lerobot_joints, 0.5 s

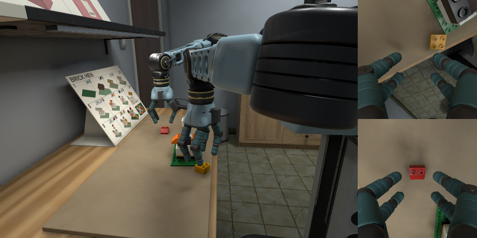R joints 106 30 -109 87 -75 80 49, 516 -122 875, -1 0 -100, -100 -9 1, 46, tips 19 -31 131, 19 31 131, -19 31 131, -19 -31 131. L joints 111 64 -105 137 -81 86 -48, 335 193 895, 0 0 -100, -49 -87 0, 46, tips 18 31 131, 19 -31 131, -19 -31 131, -19 31 131. Torso joints 597. Base. Camera 285 691 1157, 19 -93 -32, -98 -19 -4
{"right_j1.pos": 105.9, "right_j2.pos": 29.7, "right_j3.pos": -109.4, "right_j4.pos": 87.1, "right_j5.pos": -75.3, "right_j6.pos": 79.7, "right_j7.pos": 48.7, "right_grip.pos": 41, "right_thumb_x.pos": 18.8, "right_thumb_y.pos": -31.1, "right_thumb_z.pos": 130.7, "right_index_x.pos": 18.6, "right_index_y.pos": 31.1, "right_index_z.pos": 130.8, "right_middle_x.pos": -18.6, "right_middle_y.pos": 30.8, "right_middle_z.pos": 130.8, "right_ring_x.pos": -18.6, "right_ring_y.pos": -30.6, "right_ring_z.pos": 131.1, "left_j1.pos": 111.5, "left_j2.pos": 64.3, "left_j3.pos": -104.9, "left_j4.pos": 136.9, "left_j5.pos": -80.6, "left_j6.pos": 86.4, "left_j7.pos": -48.3, "left_grip.pos": 41, "left_thumb_x.pos": 18.2, "left_thumb_y.pos": 30.8, "left_thumb_z.pos": 131.1, "left_index_x.pos": 18.6, "left_index_y.pos": -31.4, "left_index_z.pos": 130.9, "left_middle_x.pos": -18.6, "left_middle_y.pos": -31.0, "left_middle_z.pos": 131.1, "left_ring_x.pos": -18.6, "left_ring_y.pos": 30.7, "left_ring_z.pos": 131.0, "t1.pos": 596.8, "forward.pos": 0.0, "left.pos": 0.0, "turn_left.pos": 0.0}

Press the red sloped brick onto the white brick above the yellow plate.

{"right_j1.pos": 103.4, "right_j2.pos": 27.9, "right_j3.pos": -110.4, "right_j4.pos": 87.2, "right_j5.pos": -77.4, "right_j6.pos": 76.5, "right_j7.pos": 50.8, "right_grip.pos": 41, "right_thumb_x.pos": 18.8, "right_thumb_y.pos": -31.0, "right_thumb_z.pos": 130.8, "right_index_x.pos": 18.6, "right_index_y.pos": 31.4, "right_index_z.pos": 130.9, "right_middle_x.pos": -18.6, "right_middle_y.pos": 30.6, "right_middle_z.pos": 130.8, "right_ring_x.pos": -18.6, "right_ring_y.pos": -30.9, "right_ring_z.pos": 131.2, "left_j1.pos": 111.5, "left_j2.pos": 64.3, "left_j3.pos": -104.9, "left_j4.pos": 136.8, "left_j5.pos": -80.6, "left_j6.pos": 86.4, "left_j7.pos": -48.2, "left_grip.pos": 42, "left_thumb_x.pos": 18.3, "left_thumb_y.pos": 31.0, "left_thumb_z.pos": 130.9, "left_index_x.pos": 18.6, "left_index_y.pos": -31.3, "left_index_z.pos": 131.4, "left_middle_x.pos": -18.6, "left_middle_y.pos": -30.5, "left_middle_z.pos": 130.8, "left_ring_x.pos": -18.6, "left_ring_y.pos": 30.5, "left_ring_z.pos": 131.0, "t1.pos": 596.8, "forward.pos": 0.0, "left.pos": 0.0, "turn_left.pos": 0.0}
